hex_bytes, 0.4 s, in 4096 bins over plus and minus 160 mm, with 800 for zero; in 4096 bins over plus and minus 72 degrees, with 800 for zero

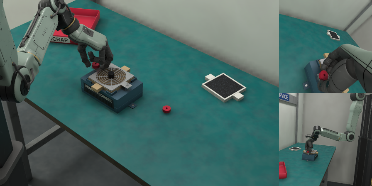R -150 893 1263, 0 100 1, 100 0 -4, 32, tips 19 31 149, 31 82 150, 8 82 150, -13 49 79. Base. Camera 992, 1 63 78, 100 -1 0

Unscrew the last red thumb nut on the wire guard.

8097F97FF805802ACAB80800800800800800800800800800800800800800800800
